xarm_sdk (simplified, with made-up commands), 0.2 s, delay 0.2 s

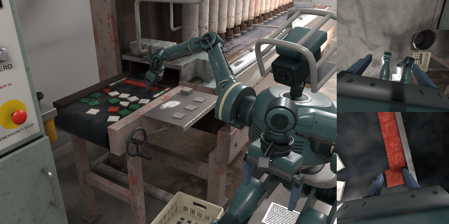R -33 -817 823, -9 -45 -89, -96 -21 20, 54. L 395 132 930, 0 0 -100, 0 -100 0, 110. Base. Camera 955 395 1433, -61 -66 -44, -73 68 -2
right.set_servo_cartesian([-32.7, -817.4, 823.3, 167.2, -24.5, -72.4])
right.set_gripper_position(414)
left.set_servo_cartesian([394.9, 132.2, 929.9, 180.0, 0.0, 0.0])
left.set_gripper_position(850)
base.move(0.0, 0.0, 0.0)

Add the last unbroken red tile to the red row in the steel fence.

right.set_servo_cartesian([-51.7, -820.9, 824.9, 163.4, -24.0, -70.7])
